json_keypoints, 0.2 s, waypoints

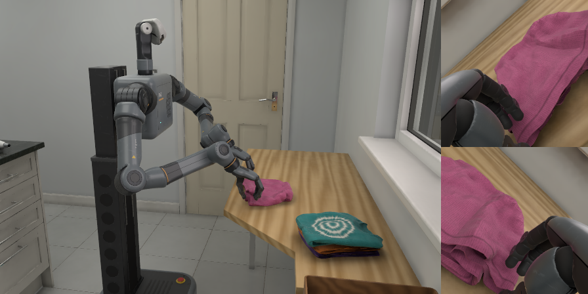R 501 -129 44, 9 2 -100, 98 16 9, 28, tips 17 25 124, 25 69 125, 6 69 124, -15 69 121. L 452 108 45, 8 -2 -100, -99 13 -8, 27, tips 16 -25 123, 26 -69 125, 6 -69 124, -15 -69 121. Base. Camera 576 -1524 614, -13 96 -26, 99 14 0
{"right": {"points": [490.5, -131.5, 163.9, 477.6, -133.1, 42.2, 524.6, -125.4, 46.5], "thumb": [16.6, 24.5, 123.7], "index": [25.5, 68.5, 124.6], "middle": [5.6, 69.2, 124.3], "ring": [-14.6, 69.3, 121.2]}, "left": {"points": [442.7, 110.5, 164.7, 429.0, 111.0, 43.1, 475.6, 104.7, 47.0], "thumb": [16.5, -25.1, 123.3], "index": [25.5, -68.9, 124.6], "middle": [5.6, -68.6, 124.4], "ring": [-14.6, -69.2, 121.0]}, "base": [0.0, 0.0, 0.000]}

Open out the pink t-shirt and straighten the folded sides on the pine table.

{"right": {"points": [490.6, -131.5, 158.7, 477.7, -133.1, 37.0, 524.7, -125.3, 41.4], "thumb": [16.7, 24.0, 123.7], "index": [25.6, 68.4, 124.6], "middle": [5.6, 69.1, 124.3], "ring": [-14.7, 69.2, 121.2]}, "left": {"points": [442.8, 110.6, 159.6, 428.9, 111.1, 38.0, 475.9, 104.7, 41.9], "thumb": [16.4, -25.2, 123.3], "index": [25.5, -69.2, 124.6], "middle": [5.6, -68.9, 124.3], "ring": [-14.5, -69.5, 121.0]}}
